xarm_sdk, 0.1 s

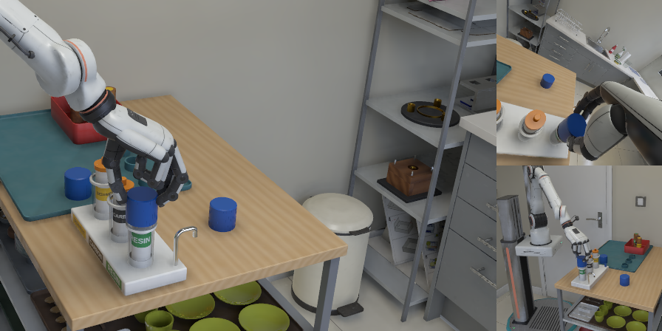R 452 -343 183, 0 1 -100, 83 -56 0, 49, tips 21 31 176, 34 103 178, 8 101 177, -14 61 79, -31 59 72. Base. Camera -385 -1318 915, 67 58 -46, 68 -73 8
arm.set_servo_cartesian([452.2, -342.7, 182.8, -179.9, -0.5, 55.7])
arm.set_gripper_position(308)
arm.move_thumb(20.8, 31.4, 176.4)
arm.move_index(33.5, 102.9, 177.9)
arm.move_middle(7.8, 101.2, 177.1)
arm.move_ring(-14.1, 61.1, 79.3)
arm.move_little(-31.0, 59.1, 71.9)
base.move(0.0, 0.0, 0.0)

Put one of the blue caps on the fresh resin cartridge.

arm.set_servo_cartesian([453.1, -341.3, 182.3, -180.1, -0.3, 50.5])
arm.set_gripper_position(215)
arm.move_thumb(24.4, 65.8, 166.7)
arm.move_index(31.9, 84.7, 173.5)
arm.move_middle(8.6, 87.1, 172.0)
arm.move_ring(-14.5, 60.8, 79.3)
arm.move_little(-30.3, 58.8, 72.4)
base.move(0.1, 0.1, 0.0)
